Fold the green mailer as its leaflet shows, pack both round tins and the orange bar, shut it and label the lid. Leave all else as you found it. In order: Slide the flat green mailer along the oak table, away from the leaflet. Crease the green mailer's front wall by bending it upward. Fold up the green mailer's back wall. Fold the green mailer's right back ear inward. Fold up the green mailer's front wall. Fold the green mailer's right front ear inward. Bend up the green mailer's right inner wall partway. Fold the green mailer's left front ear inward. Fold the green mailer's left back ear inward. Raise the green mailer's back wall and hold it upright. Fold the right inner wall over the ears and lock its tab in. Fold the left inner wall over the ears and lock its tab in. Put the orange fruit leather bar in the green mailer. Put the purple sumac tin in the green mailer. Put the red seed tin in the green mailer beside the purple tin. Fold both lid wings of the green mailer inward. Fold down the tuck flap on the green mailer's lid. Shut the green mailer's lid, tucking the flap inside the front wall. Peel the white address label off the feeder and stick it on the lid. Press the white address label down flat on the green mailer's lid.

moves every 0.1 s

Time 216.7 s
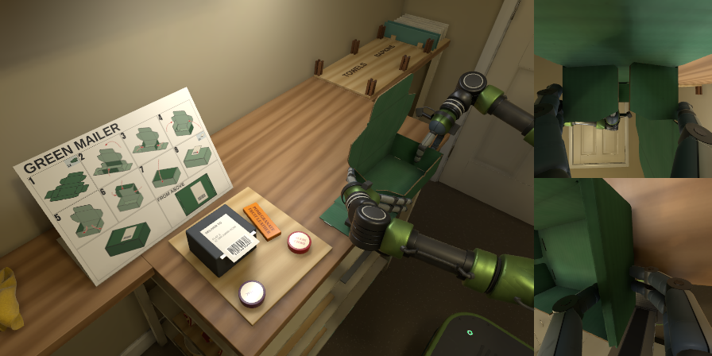C543 R620667461465591477561541568017t500482644i512516645m488517645e706628420 L578662423558539571426490566126t500584641i512414641m488414641e633629329

R502500501496500504500t500505499i500498501m500497500
Ri500498500m500497500
Rt500505499i500497500m500496500
R501500499499500501500i500496499m500496499
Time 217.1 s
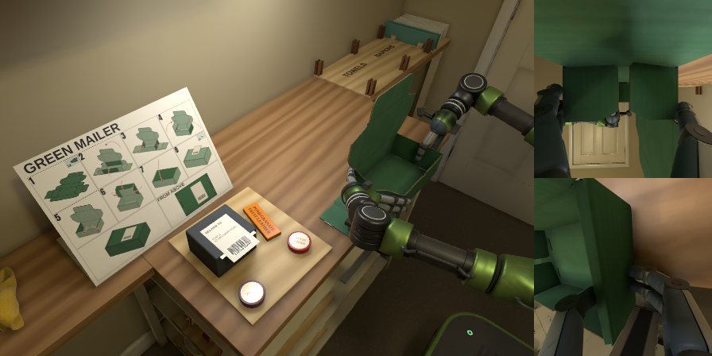C543 R620667461462589474560545566013t500485644i512515645m488515645e707628420 L578662423558539571426490566126t500584641i512414641m488414641e633629329

Rt500504499m500495499
Rt500504499i500496499
hold
Rt500504499m500495499
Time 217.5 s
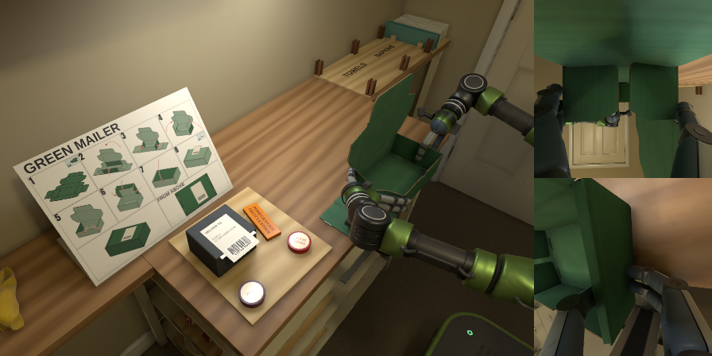C543 R620667461461588473560546566011t500486644i512514645m488514645e707628420 L578662423558539571426490566126t500584641i512414641m488414641e633629329

hold
Ri500496499 Lt500503498m500500501
Lt500509494
Lt500513492m500501500
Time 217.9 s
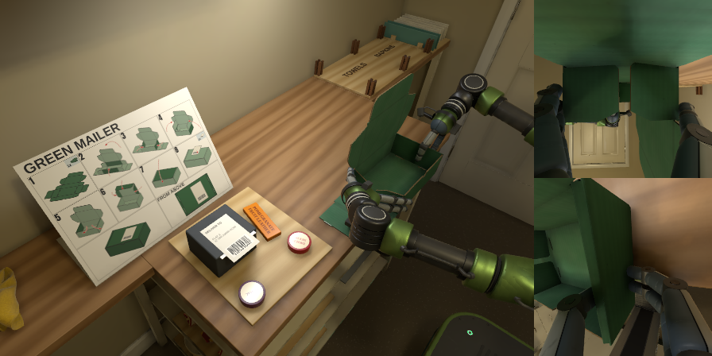C543 R620667461461588473560546566010t500487644i512513645m488514645e707628420 L579662423559539571426491567126t500587639i512414641m488412641e633629329

Rt500504498m500495499 Lt500509494
Lt500501500
Lt500495504
Lt500494504
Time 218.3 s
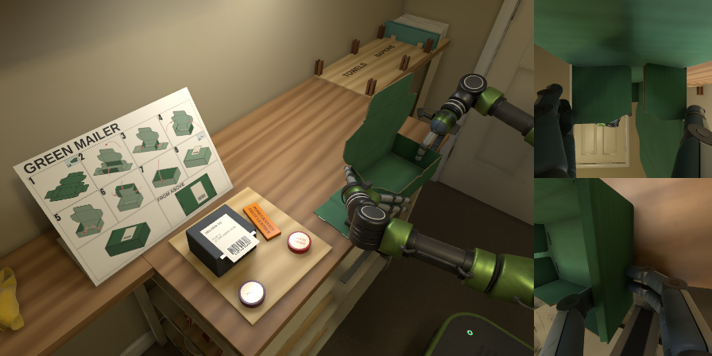C543 R620667461461588473560546566009t500486644i512513645m488513646e707628420 L578662423559539571426491567126t500594635i512414641m488418644e633629329

Rm500497499 Lt500494503
Lt500498501
Lm500497498
hold
Lm500497497
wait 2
R501499500499500501500
